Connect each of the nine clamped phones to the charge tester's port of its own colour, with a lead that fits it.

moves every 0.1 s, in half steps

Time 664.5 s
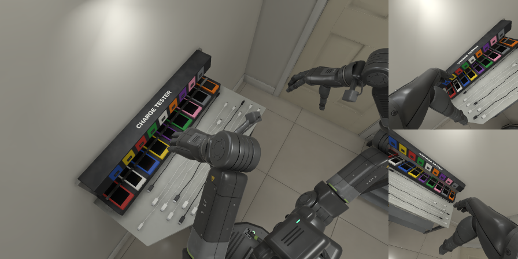C561 R590655365500600500424500565096t515488623i521606624m504606625r487607622l472604602e655664327 L500646312500600500576500435096t515512623i521394624m504394625r487393622l472396602e500641232

R500498497 L500498497
R500492497 L501492496e496502509
R502478494e506484499 L502478494e489500519
R503458492502500501500e508464496 L505460493502500501500e486492527
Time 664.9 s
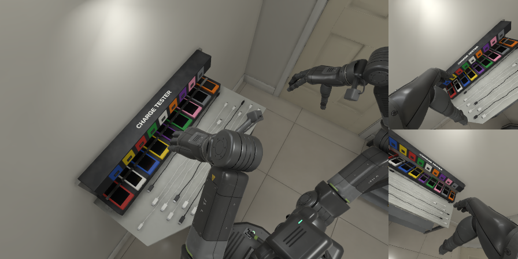C561 R590653364500600500424500565096t515488623i521606624m504606625r487607622l472604602e655662326 L500643311500600500576500435096t515512623i521394624m504394625r487393622l472396602e499641233

R503444492e507448493 L502444494e494482533
R501436496e503438492 L502436494e507476535
R500442497e502442494 L500442497e509474529
R497450500e505446496 L497452500e508472523
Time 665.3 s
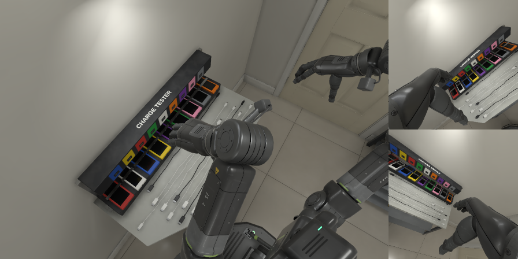C561 R591642363499600501424499565096t515488623i521606624m504606625r487607622l472604602e656651325 L501632311499600501576501435096t515512623i521394624m504394625r487393622l472396602e499637239

R496456502e507450497 L494458501e504470515
R494454501e504448498 L494456501e508466513
R494456501e504452501 L494458501e509464509
R494464501e508458503 L493468503e499466504
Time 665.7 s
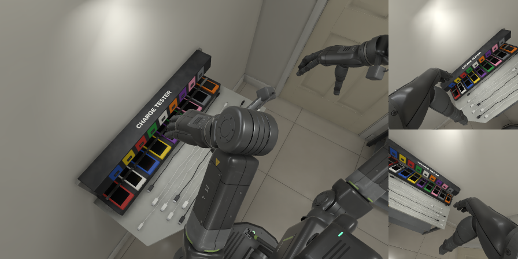C561 R590633364499600501424499565096t515488623i521606624m504606625r487607622l472604602e657641324 L500624311499600500576501435096t515512623i521394624m504394625r487393622l472396602e500631241

R494482501498500499500e507476505 L493484503498500499500e493478503
R494496501 L494498501e496492502
hold
hold
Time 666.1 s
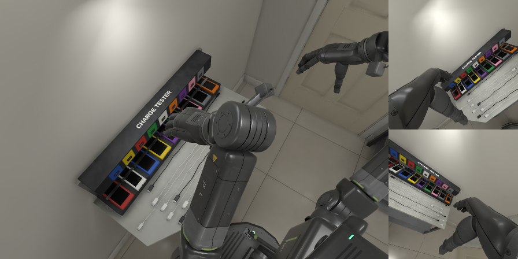C561 R590633365500600499424500565096t515488623i521606624m504606625r487607622l472604602e658638325 L500624312500600500576500435096t515512623i521394624m504394625r487393622l472396602e499628241

hold
hold
B500498501
B499492505
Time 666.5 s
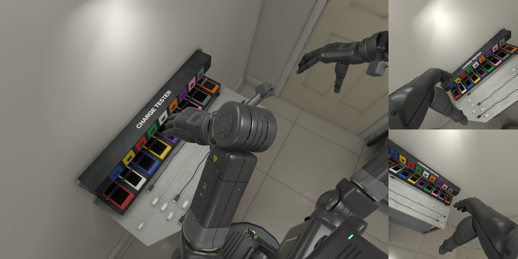C561 R590632364500600500424500565096t515488623i521606624m504606625r487607622l472604602e658638325 L500623312500600500576500435096t515512623i521394624m504394625r487393622l472396602e499628241

B499482511
L502498504 B499471517
L505498506500500500500 B498461522
B498454526
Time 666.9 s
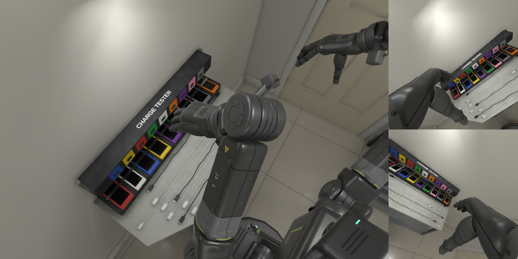C561 R591632374500600500421500561096t515488623i521606624m504606625r487607622l472604602e661638336 L504623317500600500579500439096t515512623i521394624m504394625r487393622l472396602e506628246

B498448530
B498444532
B498443533
B498444532
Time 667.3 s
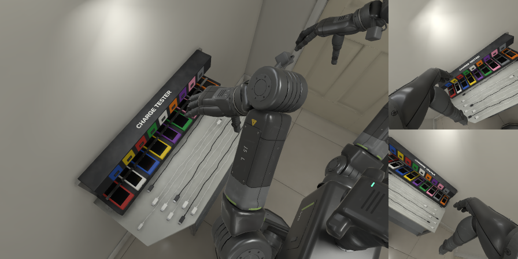C561 R594633393500600500416500554096t515488623i521606624m504606625r487607622l472604602e666638360 L513623327500600500584500446096t515512623i521394624m504394625r487393622l472396602e520628256

B498447531
B498452528
B498459524
B498467519
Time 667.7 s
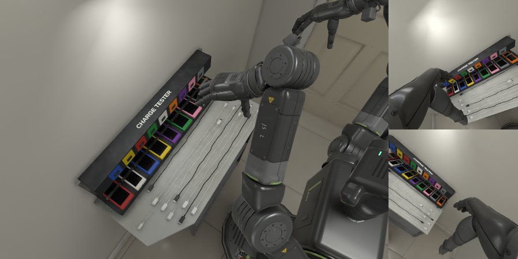C561 R595633408500600499412500547096t515488623i521606624m504606625r487607622l472604602e669638381 L519623337500600500588500453096t515512623i521394624m504394625r487393622l472396602e532628265

B499476514
B500487507
hold
hold
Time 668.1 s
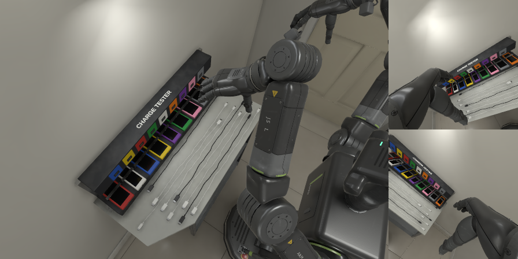C561 R595633411500600500411500545096t515488623i521606624m504606625r487607622l472604602e670638389 L520623339500600500589500455096t515512623i521394624m504394625r487393622l472396602e535628269

hold
hold
hold
hold
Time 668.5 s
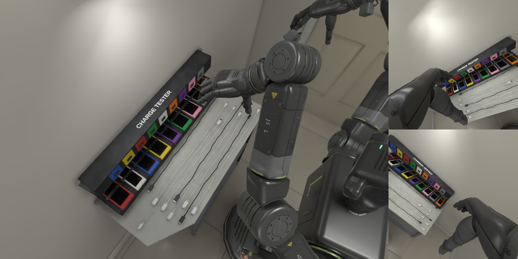C561 R594632411500600500411500545096t515488623i521606624m504606625r487607622l472604602e670638389 L520623338500600500589500455096t515512623i521394624m504394625r487393622l472396602e536628270

hold
hold
hold
R497498497 E506508
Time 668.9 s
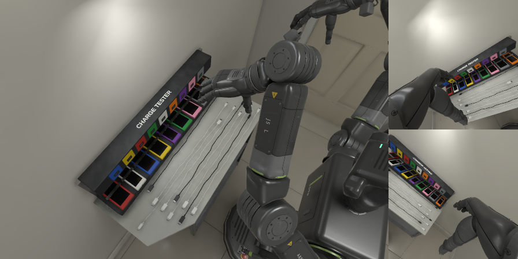C561 R595632411500600500411500545096t515488623i521606624m504606625r487607622l472604602e670638389 L520623338500600500589500455096t515512623i521394624m504394625r487393622l472396602e536628269

L500500500 E520531
E538560
E551579
E550577
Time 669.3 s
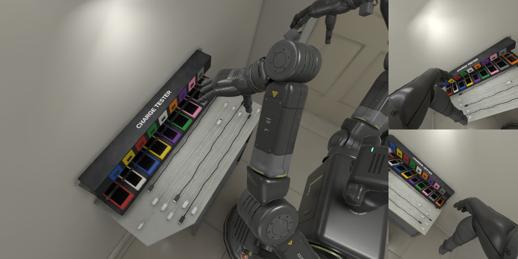C561 R595633412500600500411500545096t515488623i521606624m504606625r487607622l472604602e670638389 L520623339500600500589500455096t515512623i521394624m504394625r487393622l472396602e536628270

E536555
hold
hold
hold
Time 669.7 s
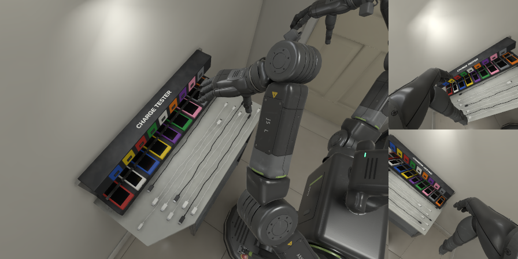C561 R595633411500600500411500545096t515488623i521606624m504606625r487607622l472604602e670638389 L520623339500600500589500455096t515512623i521394624m504394625r487393622l472396602e536628270

hold
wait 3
Li499500500m500507500r500502500
Li497500500m500533494r500520501l501508504
Li495500500m501556473r501552487l503537506
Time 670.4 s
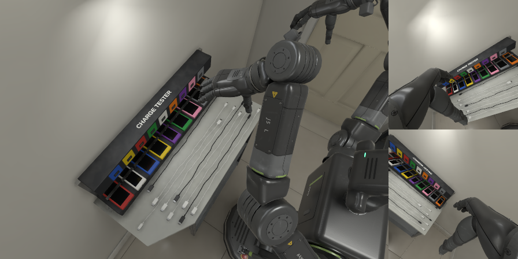C561 R595633411500600500411500545096t515488623i521606624m504606625r487607622l472604602e670638389 L520623339500600500589500455096t515512623i520394624m504404625r487398622l472397603e536628270

Li495500500m502552456r502563458l507561486
Lm502529460r502544447l506555457
Lm501509477r502516459l505528452
Lm501503491r501502485l501504471
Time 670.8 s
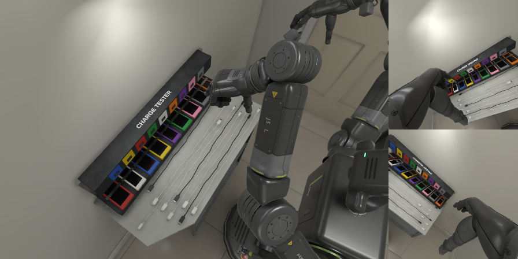C561 R595633411500600500411500545096t515488623i521606624m504606625r487607622l472604602e670638389 L520623339500600500589500455072t515512623i515395624m506456580r490460572l479462570e536628270

Lm500501494l500499491
Lm500500496r500500498
Ri499500500m500496500 Lr500499496l500500498
Ri497500500m500476497r500484501l500495502 Lr500500498
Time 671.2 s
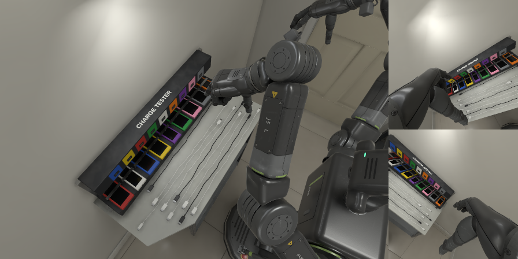C561 R595633411500600500411500545096t515488623i521606624m504606625r487607622l472604602e670638389 L520623339500600500589500455072t515512623i515395624m506457574r490460568l479461560e536628270

Ri496500500m501449480r500456492l502471507 Lr500500499
Ri495500500m502444456r502437465l506442492
Rm502464456r503451448l507441464 Lr500499499
Rm501487472r502477456l505465455
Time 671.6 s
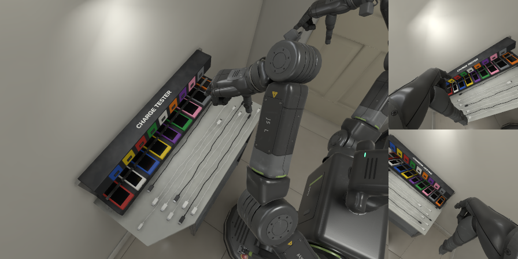C561 R595633411500600500411500545072t515488623i516605624m506546587r489543591l477548596e670638389 L520623339500600500589500455072t515512623i515395624m506457574r490460567l479461559e536628270

Rm501497491l501491465
Rm500499495r500500495l500500488
Rr500500498l501500498
Rr500500498l501500498
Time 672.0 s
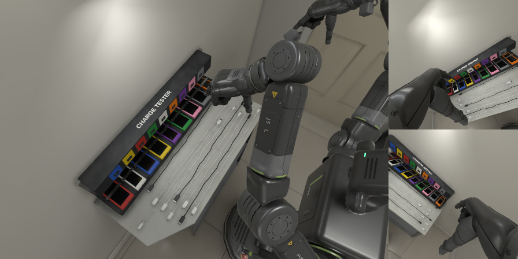C561 R595633411500600500411500545072t515488623i515605624m506544575r490540569l479538563e670638389 L520623339500600500589500455072t515512623i515395624m506457574r490460566l479461559e536628270

Rl500501497
Rr500500498
hold
Rr500501499
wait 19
